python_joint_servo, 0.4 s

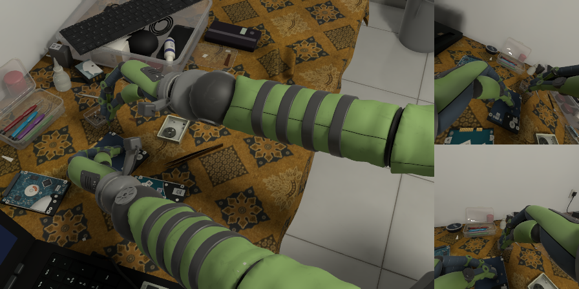R joints -49 94 -81 58 35 15 66, 930 15 812, 57 16 -81, 70 -60 38, 0, tips 15 37 146, 23 47 143, 7 52 144. L joints 10 67 21 63 52 5 -33, 914 59 759, 23 -79 -57, -95 -30 3, 0, tips 16 -32 146, 16 -50 144, 5 -34 82. Torso joints 313. Camera 531 489 1453, 24 -58 -78, -92 -38 0
right.servo_j([-0.856, 1.632, -1.422, 1.019, 0.614, 0.270, 1.155])
right.gripper.move(0.000)
right.move_thumb(0.015, 0.037, 0.146)
right.move_index(0.023, 0.047, 0.143)
right.move_middle(0.007, 0.052, 0.144)
left.servo_j([0.183, 1.174, 0.371, 1.093, 0.911, 0.086, -0.575])
left.gripper.move(0.000)
left.move_thumb(0.016, -0.032, 0.146)
left.move_index(0.016, -0.050, 0.144)
left.move_middle(0.005, -0.034, 0.082)
torso.move(0.313)

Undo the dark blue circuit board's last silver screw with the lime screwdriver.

right.servo_j([-0.853, 1.631, -1.420, 1.018, 0.614, 0.268, 1.153])
right.move_thumb(0.018, 0.055, 0.143)
right.move_index(0.022, 0.042, 0.141)
right.move_middle(0.005, 0.037, 0.135)
left.servo_j([0.181, 1.177, 0.366, 1.091, 0.912, 0.086, -0.574])
left.move_thumb(0.015, -0.032, 0.145)
left.move_index(0.016, -0.053, 0.145)
left.move_middle(0.002, -0.034, 0.081)
